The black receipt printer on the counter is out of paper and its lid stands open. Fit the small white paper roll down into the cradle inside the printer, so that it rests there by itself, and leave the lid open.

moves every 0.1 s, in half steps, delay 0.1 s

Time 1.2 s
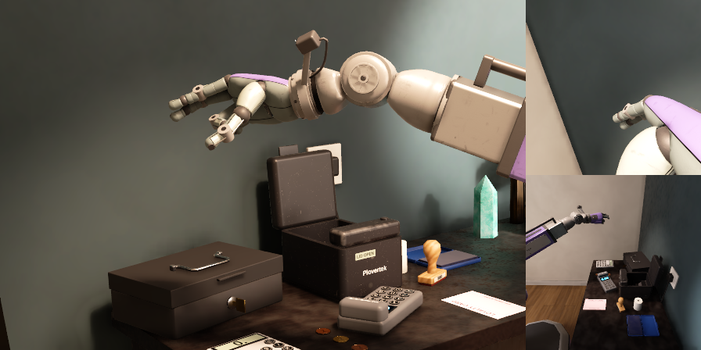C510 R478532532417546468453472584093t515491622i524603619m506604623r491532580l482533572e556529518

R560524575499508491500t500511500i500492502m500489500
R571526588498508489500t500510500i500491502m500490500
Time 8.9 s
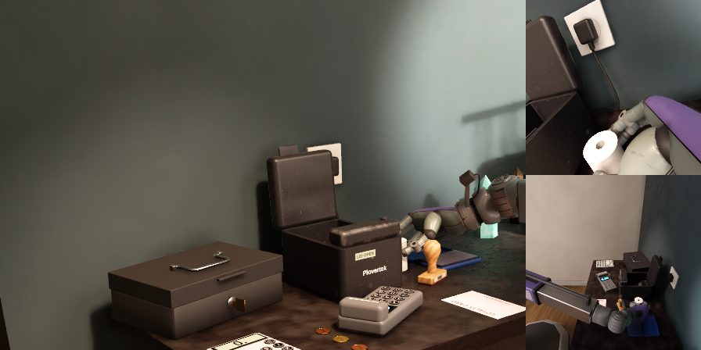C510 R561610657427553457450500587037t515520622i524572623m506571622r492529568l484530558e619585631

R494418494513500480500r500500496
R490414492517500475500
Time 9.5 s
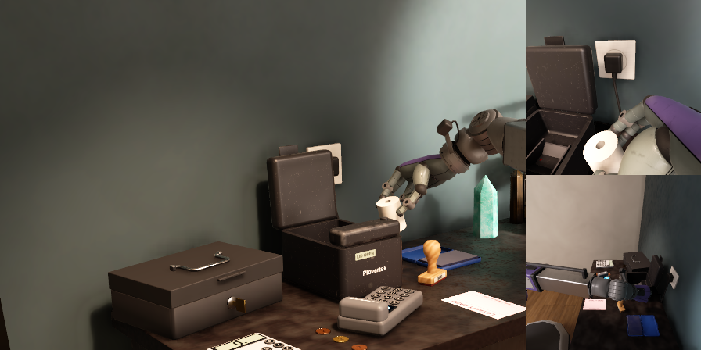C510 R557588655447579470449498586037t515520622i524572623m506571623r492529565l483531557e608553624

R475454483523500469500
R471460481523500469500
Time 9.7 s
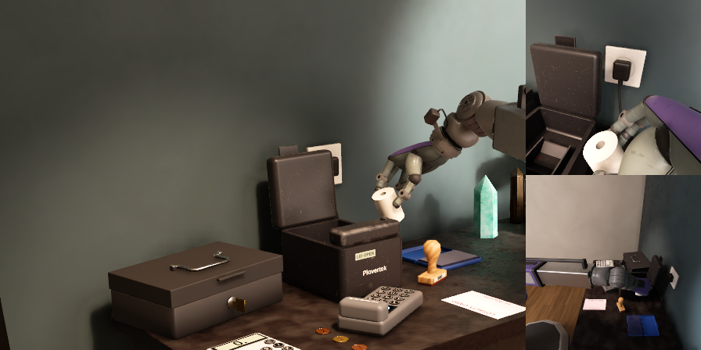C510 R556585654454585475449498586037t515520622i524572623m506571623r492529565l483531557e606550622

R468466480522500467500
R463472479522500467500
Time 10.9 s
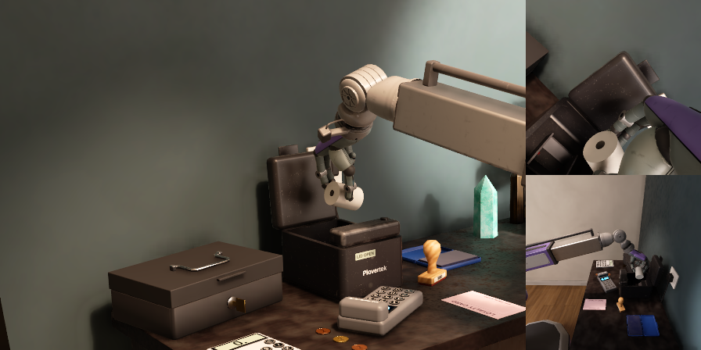C510 R531579641519597518447495585037t516520622i524572623m506571623r492529565l483531557e558535593

R471534485523498469500
R482534490517500475500
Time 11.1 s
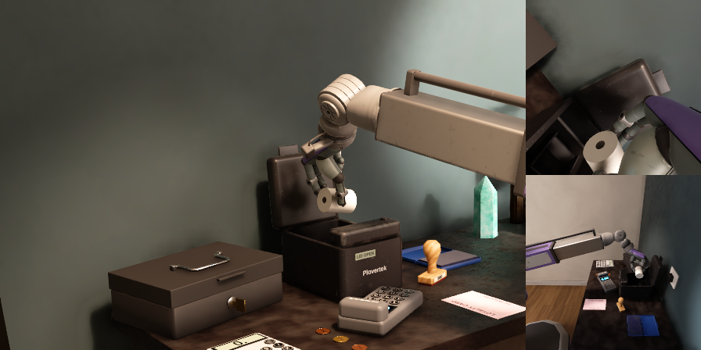C510 R528582640530592525446495584037t516520622i524572623m506571623r492529565l483531557e550538589

R487526494513500480500
R494514499
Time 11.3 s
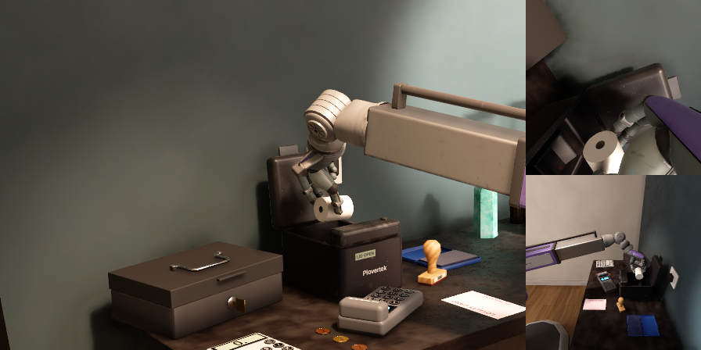C510 R526585639538588530446495584037t516520622i524572623m506571623r492529565l483531557e545543586

hold
hold
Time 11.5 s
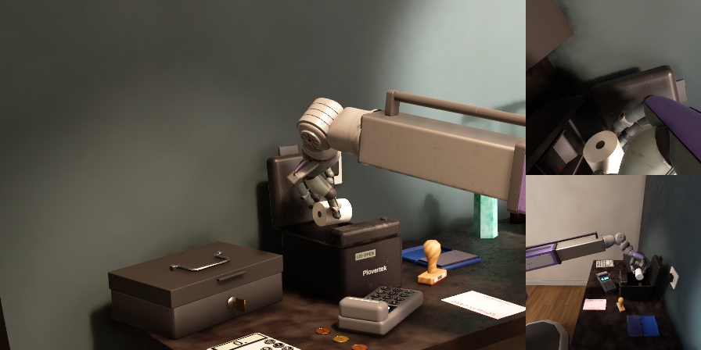C510 R526586639541586532445495584037t516520622i524572623m506571623r492529565l483531557e542546585

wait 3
R504498500
hold
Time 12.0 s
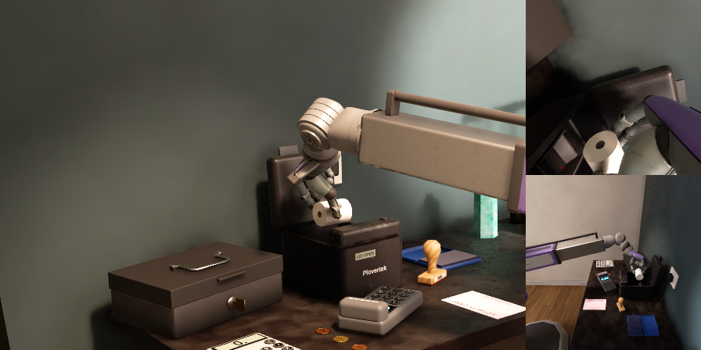C510 R526586639540586532445495584037t516520622i524572623m506571623r492529565l483531557e542546585

hold
hold
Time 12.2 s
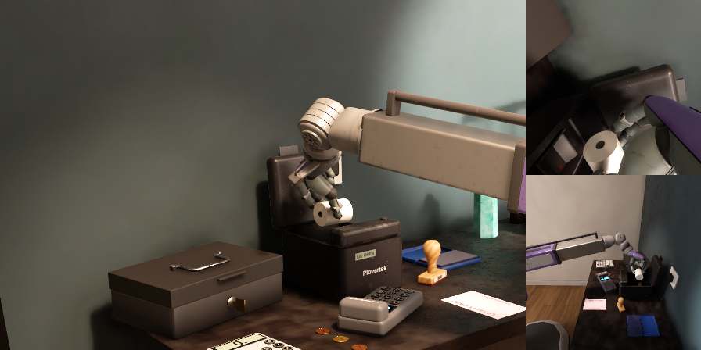C510 R526586639540586532445495584037t516520622i524572623m506571623r492529565l483531557e542546585

R500514500503498498500
R499534498502498496500
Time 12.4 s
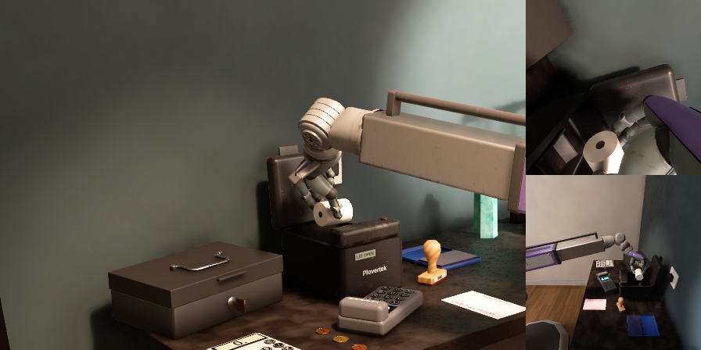C510 R526586639540586532445495584037t516520622i524572623m506571623r492529565l483531557e542546585

R499548498502498496500
R501550497
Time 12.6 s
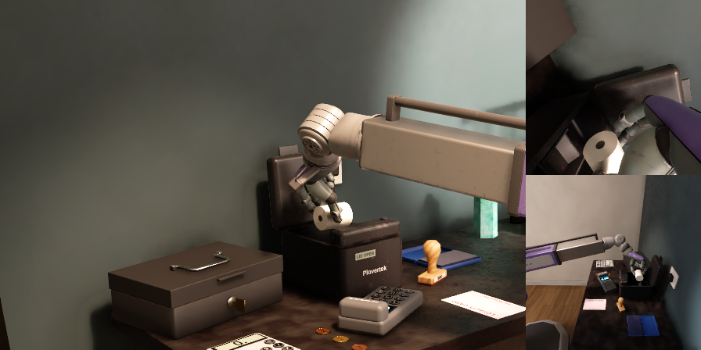C510 R526589639541585533445495583037t516520622i524572623m506571623r492529565l483531557e542549584

R502544499
R502538499
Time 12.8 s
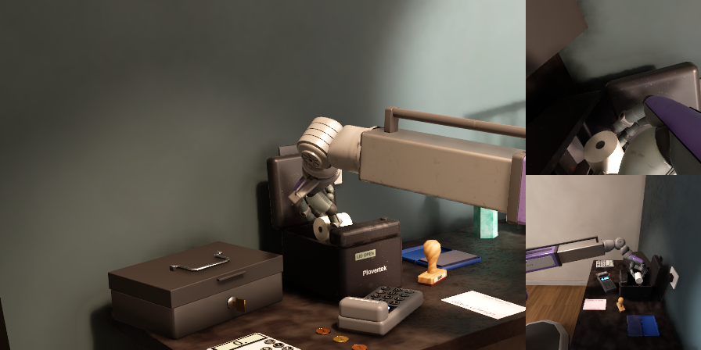C510 R526595639542584533444495583037t516520622i524572623m506571623r492529565l483531557e542554584

R502530499
R502528499
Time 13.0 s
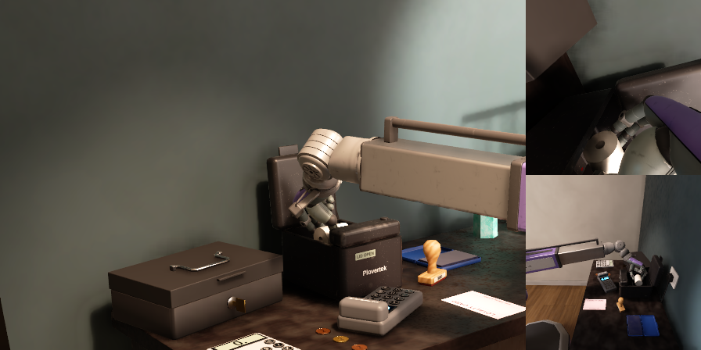C510 R526599639542584533444495583037t516520622i524572623m506571623r492529565l483531557e542557584

R502524499
R502518499
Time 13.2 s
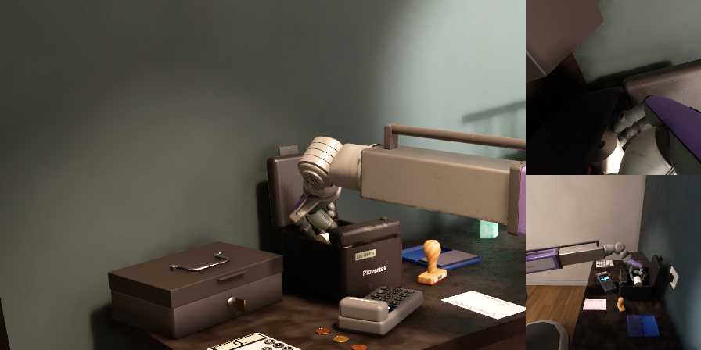C510 R526602639542584533444495583037t516520622i524572623m506571623r492529565l483531557e542560584

R502512499
R502508499
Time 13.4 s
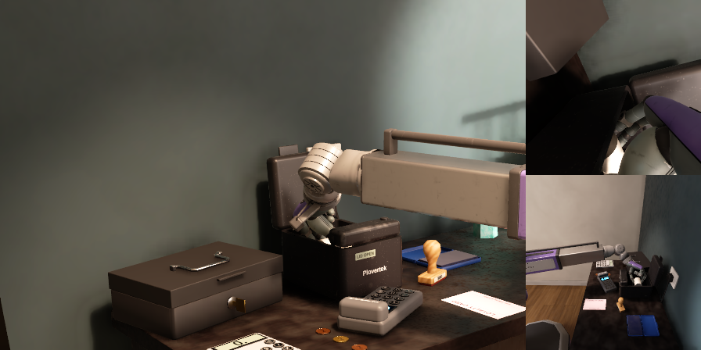C510 R526604639542584533444495583037t516520622i524572623m506571623r492529565l483531557e542562584

hold
hold
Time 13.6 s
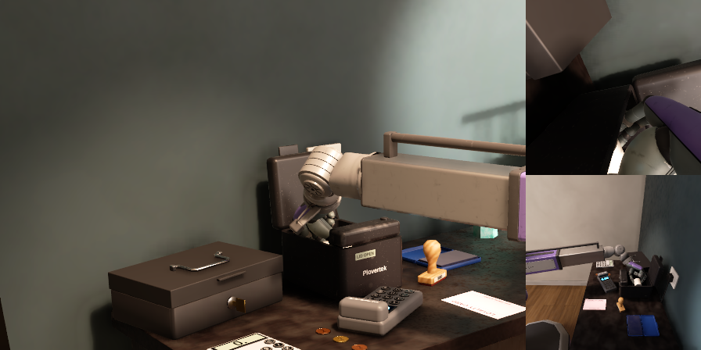C510 R526606639542584533444495583037t516520622i524572623m506571623r492529565l483531557e542563584

hold
Rt501519495i499490498m500491497r500500499
Rt501500500i500501500m500499500r500500501l501500500
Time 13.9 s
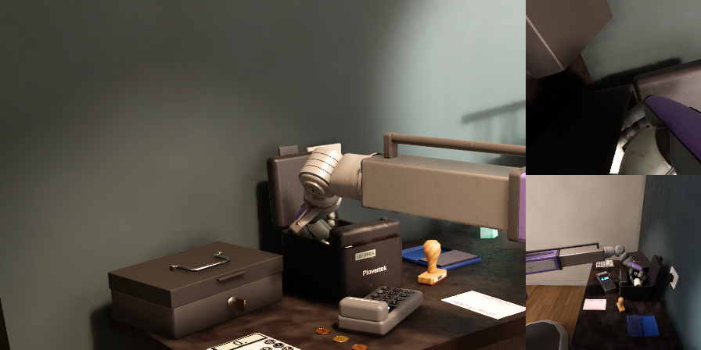C510 R526606639542584533444495583037t516520622i524572623m506571623r492529565l483531557e542563584

Rt500499500m500501500r499500500l500500499
Ri500501500r500500499l499500500
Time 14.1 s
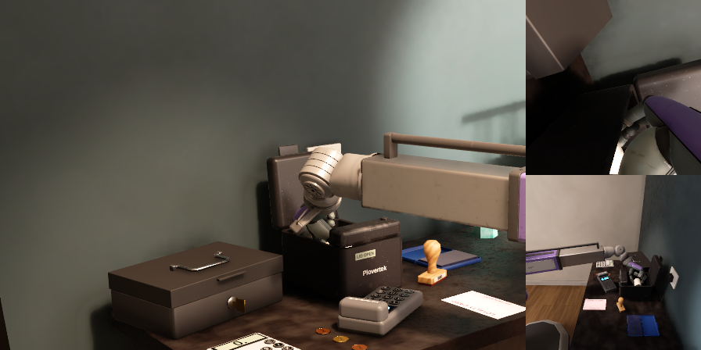C510 R526606639542584533444495583040t516518622i524573623m506572623r492529566l483531556e542563584

Rt499500500i500501500m500501500r500500499l500500501
Ri500501500m500501500l500500501
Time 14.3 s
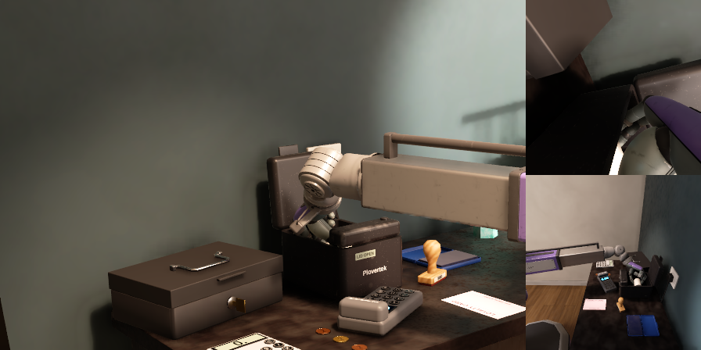C510 R526606639542584533444495583041t516517622i524574623m506573623r492528565l482531556e542563584

Rt500496500i500505500m500505500r500500501
Rt500495500i500507500m500508500r500500503l500500505
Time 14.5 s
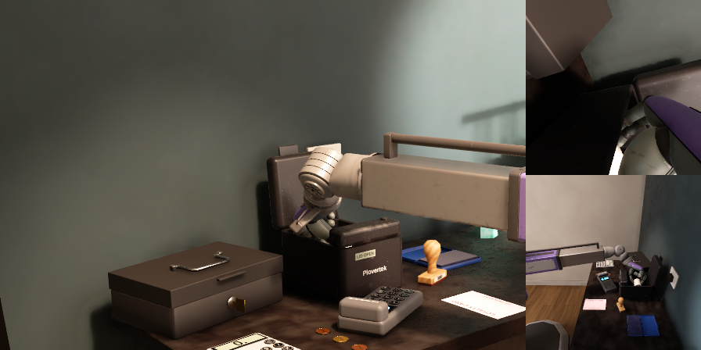C510 R526605639542584533444495583042t515517622i524575623m506573623r492529565l483531557e542563584

Rt500495500i500507500m500508500r500502506l500499507
Rt500498500r500502508l500500506
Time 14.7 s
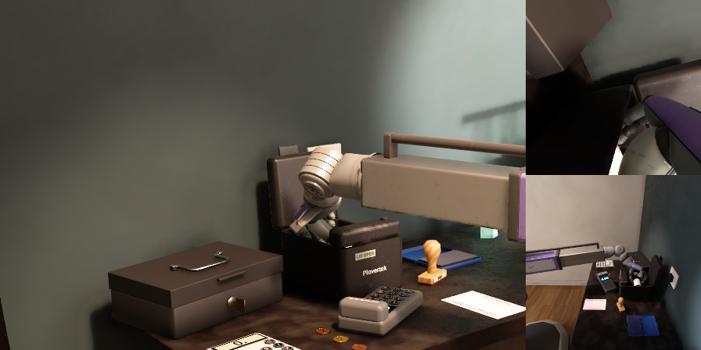C510 R526605639542584533444495583051t516513622i524580623m506579623r492529567l483531559e542563584

Rl500501509
Rr499501506
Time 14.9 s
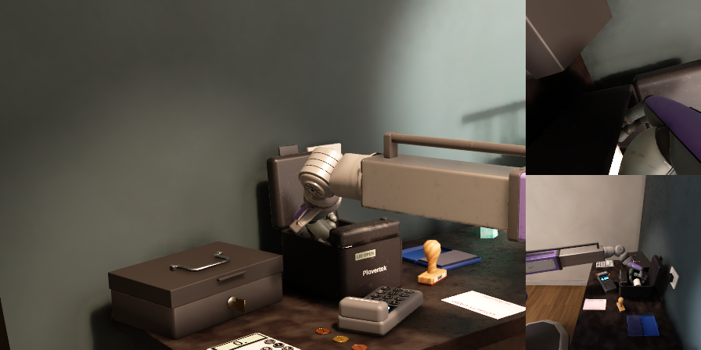C510 R526605639542584533444495583055t515512622i524582623m506582623r492530573l482530563e542563584

R502488499t500498500i500503500m500503500r499501503l500501503
R503466501r500501502l500501502
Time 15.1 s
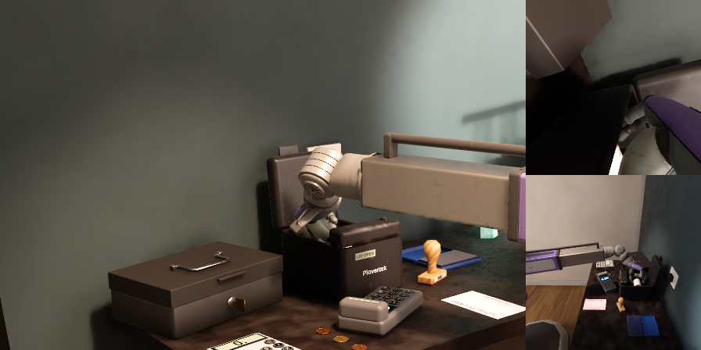C510 R526605639542584533444495583055t515512622i524582623m506582623r491531576l482531568e542563584

R503440501r500500501l500501502
R504416502r500500501
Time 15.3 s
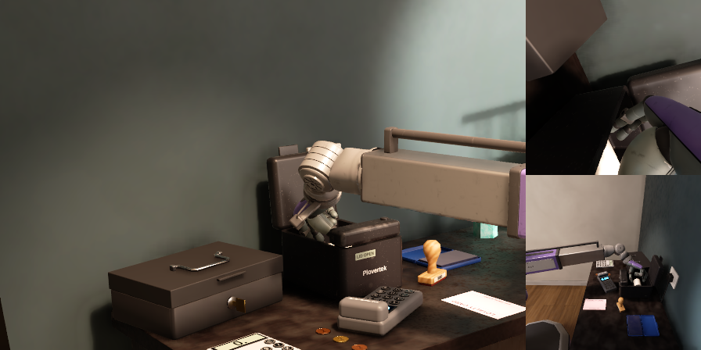C510 R526600639542584533444495583059t515511622i524585623m506585623r491531577l482532569e542558584

R506402498t500496500i499503500m500504500l500501502
R511398495499500498500t500493500i499506499m500507500
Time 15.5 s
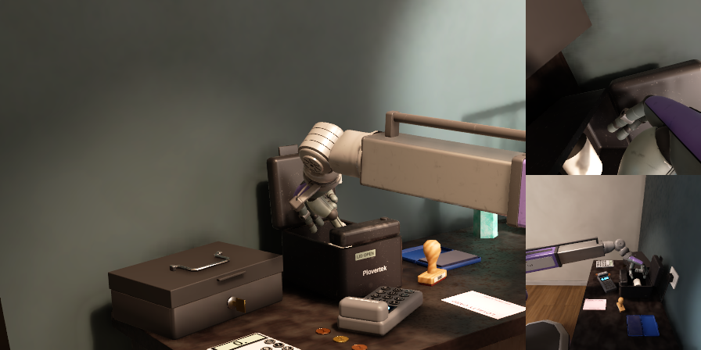C510 R526593639542584533444495583060t515510622i524585623m506585623r491531578l482532570e542554584

R519400485498500497500t500490500i500509499m500510500
R530404473495500496500t500489500i500510498m500510500
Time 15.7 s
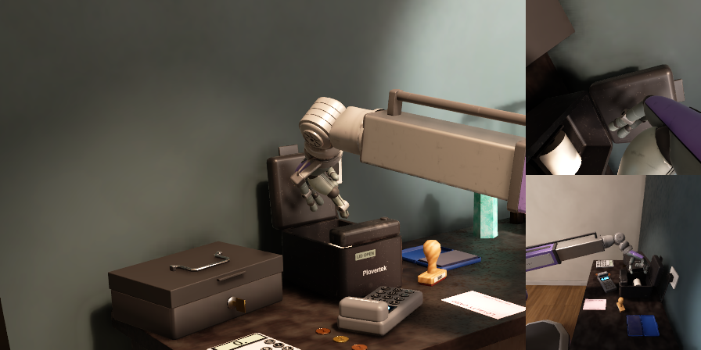C510 R527583639542584533444496583069t515506622i523589623m506590623r491531578l482532570e543546584

R534416468495500496500t500489500i500510498m500511500
R531436471495500496500t500489500i500509497m500510500
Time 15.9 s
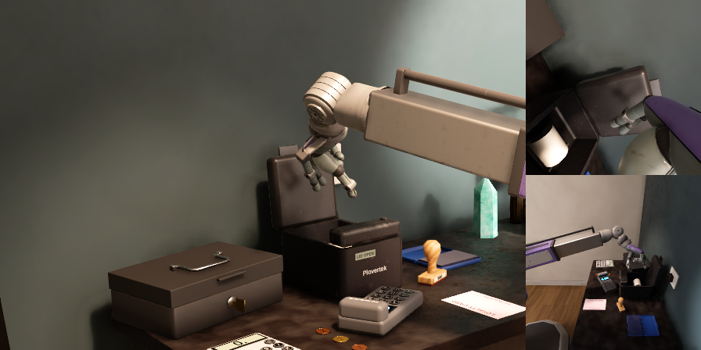C510 R531574636543585531444498583082t515499622i524596621m506596623r491531578l482533570e545537582

R520460480
R511480491
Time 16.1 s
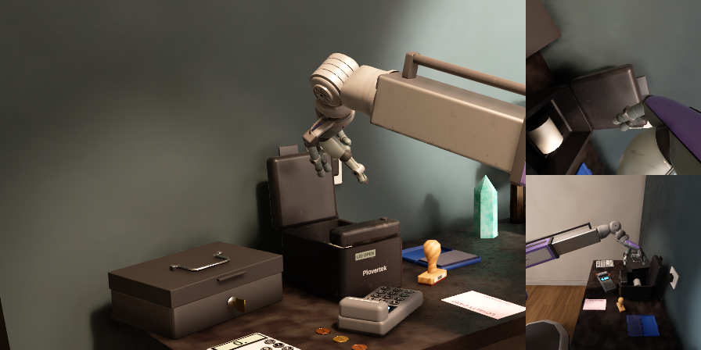C510 R533568633544584530444500583093t515492622i524601620m506603623r491531578l482533570e547531580

R503494498
hold
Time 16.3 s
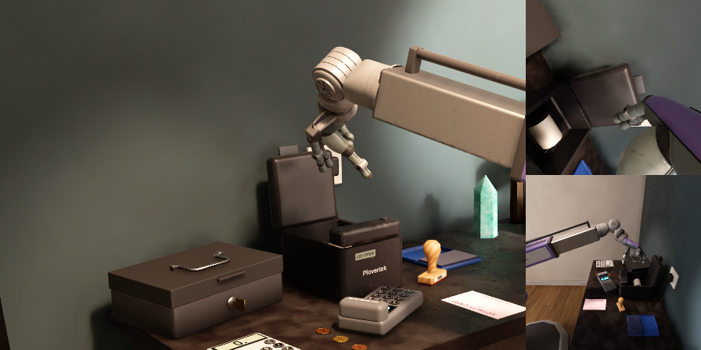C510 R534567632544584530444500583093t515490622i524603619m506604623r491531578l482533570e548529579

hold
hold
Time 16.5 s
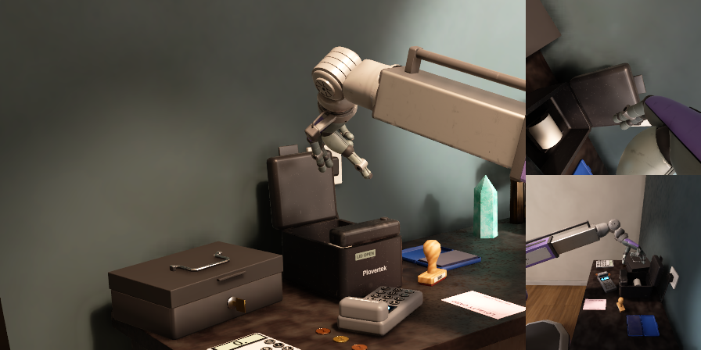C510 R534567632544584530444500583093t515489622i524603619m506605623r491531578l482533570e548529579

hold
hold
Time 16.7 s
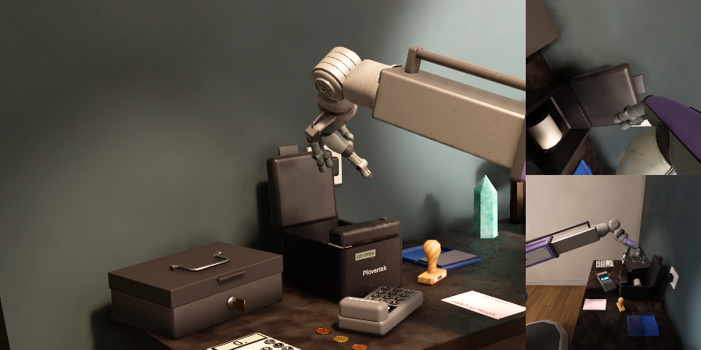C510 R534567632545584530444500583093t515489622i524603619m506605623r491531578l482533570e548529579

hold
hold
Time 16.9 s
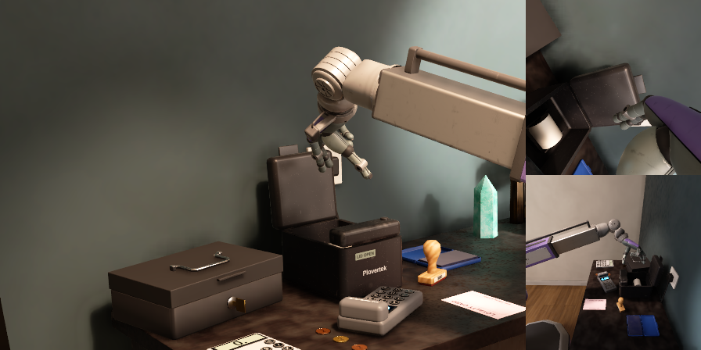C510 R534567632545584530444500583093t515489622i524603619m506605623r491531578l482533570e548529579

hold
hold
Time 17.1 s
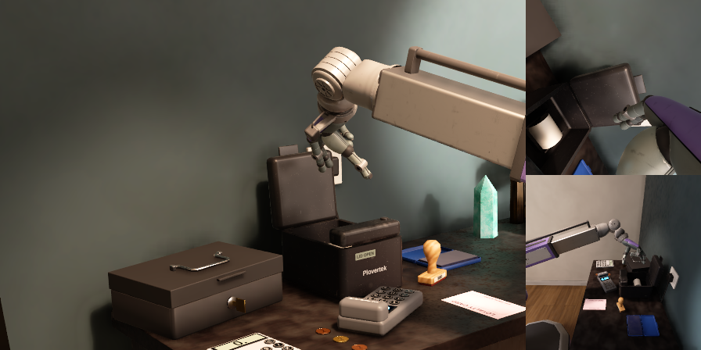C510 R534567632545584530444500583093t515489622i524603619m506605623r491531578l482533570e548529579

done
